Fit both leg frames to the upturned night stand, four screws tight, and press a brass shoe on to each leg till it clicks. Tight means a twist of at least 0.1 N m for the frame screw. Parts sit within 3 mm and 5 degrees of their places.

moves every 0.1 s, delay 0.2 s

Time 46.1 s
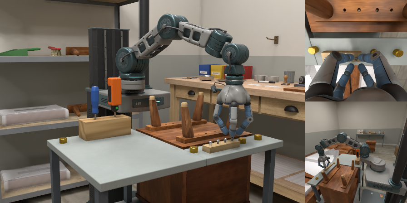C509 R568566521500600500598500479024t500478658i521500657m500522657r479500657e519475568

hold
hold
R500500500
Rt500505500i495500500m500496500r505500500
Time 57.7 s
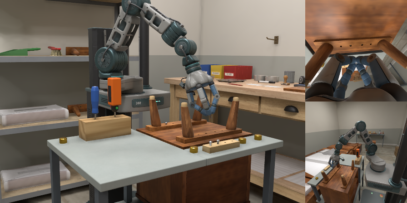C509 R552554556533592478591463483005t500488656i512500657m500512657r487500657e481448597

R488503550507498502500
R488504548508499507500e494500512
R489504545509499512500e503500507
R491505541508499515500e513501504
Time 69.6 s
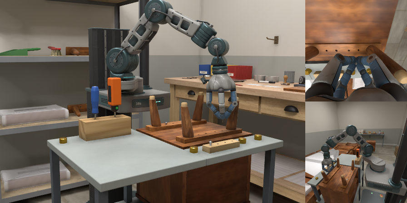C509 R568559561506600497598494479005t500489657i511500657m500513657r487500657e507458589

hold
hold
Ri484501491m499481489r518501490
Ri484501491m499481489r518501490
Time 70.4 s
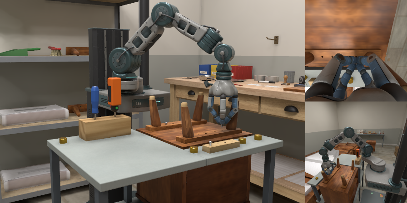C509 R569564564500600500598500479005t500489657i511500657m500513657r487500657e512461588

R500511500i484501491m499481489r518501490
R500511500i484501491m498481489r518501490
R500508500i484501491m498481489r518501490
Ri484501491m498481489r518501490
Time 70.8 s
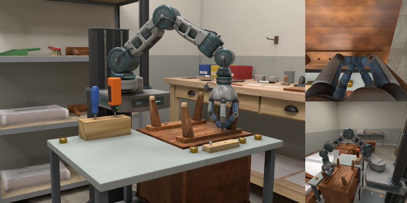C509 R569569564500600500598500479005t500489657i511500657m500513657r487500657e514464588

Ri484501491m498481489r518501490
Ri484501491m498481489r518501490
R500500500i484501491m498481489r518501490
Rt500507496i488501493m499486492r514501492
Rt500502499i496500498m500495498r505500498
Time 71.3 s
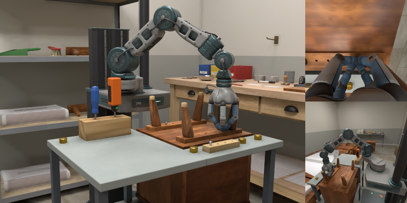C509 R569571564500600500598500479005t500489657i511500657m500513657r487500657e514465587

R500499500t500499500i501500500m500501500r499500500
Rt500497500i503500500m500503500r497500500
R500498500t500495500i505500500m500505500r495500500
R499488499t500491500i509500500m500508500r492500500
R498478497500499499500t500493500m500506500r495500500
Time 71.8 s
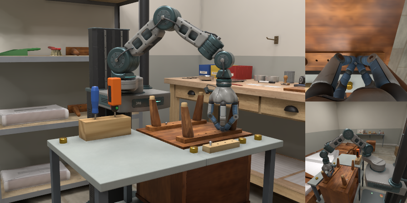C509 R569571564500600500598500479009t500487657i513500657m500515658r485500658e514464587

R495475490497500494500i505500500m500503500
R492479482495500489500
R490484478493500486500
R490488477492500485500
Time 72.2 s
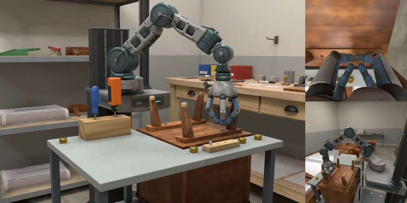C509 R568564562504600498598496479024t500479657i521500657m500522658r479500657e510460588

R489490476491500486500
R487491472490500487500
R485492463492501492500
R484492456494501498500
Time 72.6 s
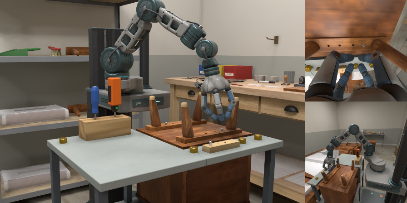C509 R564558552524596486595474481024t500478657i522500657m500522658r479500657e496455589

R483494452495501501500
R483496453497501503500
R484498456501501507500
R487501461505501511500
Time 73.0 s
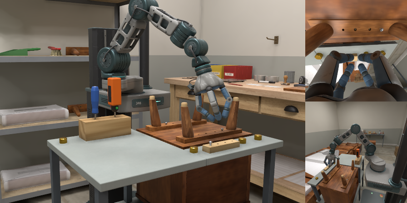C509 R557555534529593476593467484024t500478657i522500657m500522658r479500657e490455586

R491503467509500512500
R492504471511500513500
R492507474511500513500
R494510477510501511500
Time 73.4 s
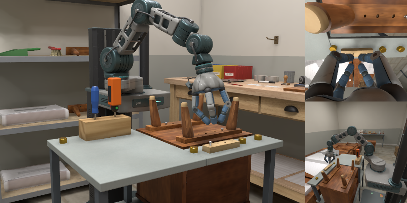C509 R551555518517597483596480481024t500478657i522500657m500522658r479500657e494460575

R495514483508501507500
R496516489505500504500
R497511495502500502500
hold
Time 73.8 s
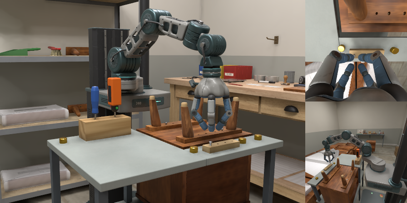C509 R547559509502600498598498479024t500478657i522500657m500522658r479500657e503471564

hold
R501508500
R501516500e501510497
R501520500
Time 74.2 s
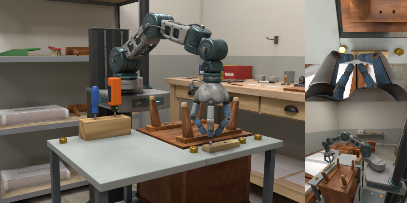C509 R546561508500600500598500479024t500478657i522500657m500522658r479500657e504474562

R500517500499500500500
R500510500
R500504500
hold
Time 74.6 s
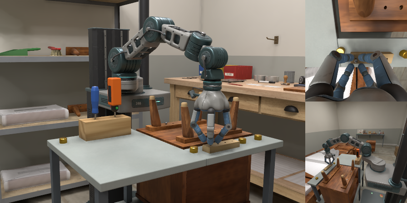C509 R547569508500600500598500479024t500478657i522500657m500522658r479500657e505478561

hold
hold
Rt500504501i495500500m500494500r505500500
R500501500
Rt500505500i495500500m500494500r505500500
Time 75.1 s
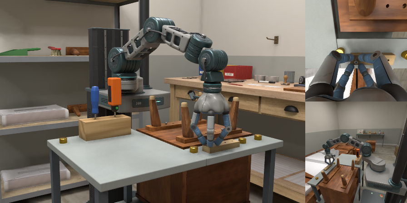C509 R547570507500600500598500479024t500478657i522500657m500521658r479500657e505478561

Rt500506500i495500500m500494500r505500500
Rt500506500i495500500m500494500r505500500
Rt500506500i495500500m500494500r505500500
Rt500501499i495500500m500499499r505500500
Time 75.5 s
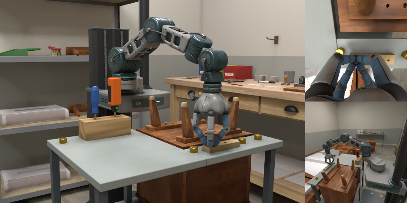C509 R547570507500600499598500479010t500485658i515500658m500514658r485500657e505478561

Rt500504497i495500497m500493496r505500497
Rt500509495i489500493m500486492r512500493
R500499500t500513493i483500489m500480489r518500489
R500488500i482500489r518500489
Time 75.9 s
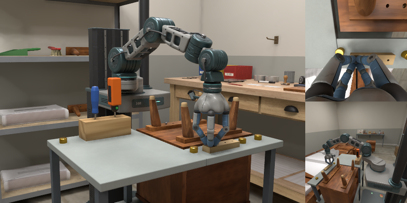C509 R547570507500600500598500479007t500487658i513500658m500513658r487500658e505478561

R501477501m500481489
R505472507498500498500i484500491
R509474515495500496500r517500490
R512479526493500493500
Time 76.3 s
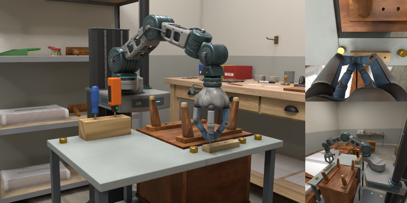C509 R547564508500600499598500479005t500488657i512500657m500512658r488500657e505476561

R513485536492500491500
R510491545495500493500
R503495549
R493501548502499500500
